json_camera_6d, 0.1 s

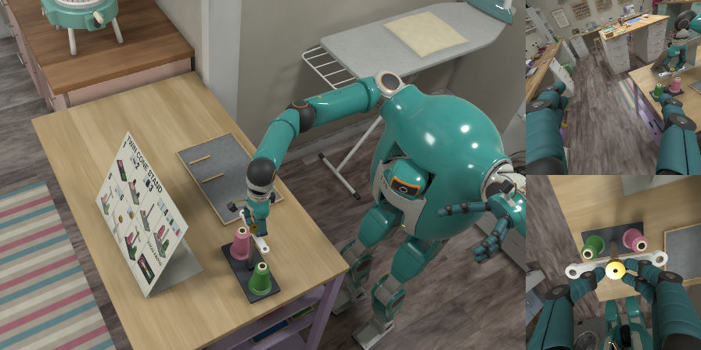R -20 146 1433, -7 65 76, -35 -72 59, 24, tips 0 -20 145, 12 23 147, -12 19 146. L 434 125 1124, -89 45 2, -25 -53 81, 126, tips 0 75 145, 12 -74 147, -12 -74 147. Base. Camera 2207, 7 -66 -75
{"right": {"position": [-0.020, 0.146, 1.433], "rotation": [-0.933, 0.228, -0.278, -0.353, -0.725, 0.592], "gripper": 0.024, "thumb": [0.000, -0.020, 0.145], "index": [0.012, 0.023, 0.147], "middle": [-0.012, 0.019, 0.146]}, "left": {"position": [0.434, 0.125, 1.124], "rotation": [-0.376, -0.722, -0.581, -0.246, -0.526, 0.814], "gripper": 0.126, "thumb": [0.000, 0.075, 0.145], "index": [0.012, -0.074, 0.147], "middle": [-0.012, -0.074, 0.147]}, "base": [0.000, 0.000, 0.000]}

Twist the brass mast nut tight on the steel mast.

{"right": {"position": [-0.021, 0.145, 1.434], "rotation": [-0.660, 0.542, -0.521, -0.749, -0.532, 0.395], "gripper": 0.029, "thumb": [0.000, -0.023, 0.145], "index": [0.012, 0.025, 0.147], "middle": [-0.012, 0.022, 0.146]}, "left": {"position": [0.434, 0.125, 1.124], "rotation": [-0.376, -0.722, -0.580, -0.246, -0.526, 0.814], "gripper": 0.126, "thumb": [0.000, 0.075, 0.145], "index": [0.012, -0.074, 0.147], "middle": [-0.012, -0.074, 0.147]}, "base": [0.000, 0.000, 0.000]}
